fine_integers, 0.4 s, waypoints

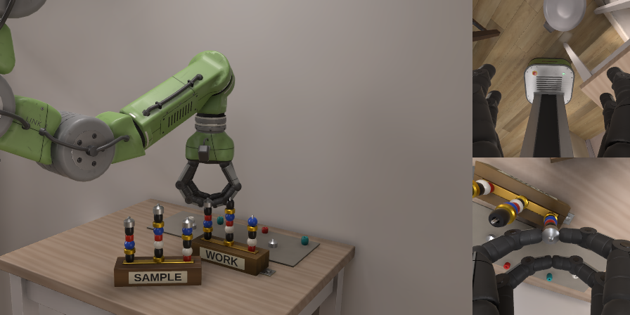R 325 -511 920, 0 0 -100, 25 97 0, 14, tips 18 -15 131, 18 15 131, -18 6 132, -18 -6 132. L 459 -10 987, 0 0 -100, 0 -100 0, 126, tips 18 74 147, 18 -74 147, -18 -74 147, -18 74 147. Base. Camera -658 -377 1253, 96 -18 -23, -18 -98 3
32462,-51095,92015,-4013,-31153,-52,1402,1843,-1513,13097,1842,1488,13103,-1842,645,13188,-1842,-554,13204,45913,-992,98700,-31401,-12,31,12610,1842,7401,14657,1842,-7407,14654,-1842,-7407,14654,-1842,7408,14653,0,0,0

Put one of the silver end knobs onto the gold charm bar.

32469,-51077,91979,-4012,-31137,-69,2139,1843,-2028,13095,1842,1999,13067,-1842,1215,13131,-1842,-1124,13146,45925,-995,98698,-31399,-2,21,12610,1842,7401,14657,1842,-7407,14654,-1842,-7407,14654,-1842,7408,14653,6,-4,0
